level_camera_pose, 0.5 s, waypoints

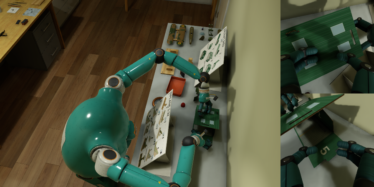R 354 1345 809, 52 66 54, 63 13 -77, 45, tips 0 -31 129, 12 30 130, -12 30 131. L 373 1295 938, 7 84 -54, -63 -38 -68, 44, tips 0 32 130, 12 -30 131, -12 -30 129. Base. Camera 1393, -1 76 65, 100 2 0
R589836452552566554563513423045t500500500i500500500m500500500 L593824485507584446437462432044t500500500i500500500m500500500 B500500500

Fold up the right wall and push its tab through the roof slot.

R586837453553571547552517416045m500501500 L593827485505583444437460434056m500476507
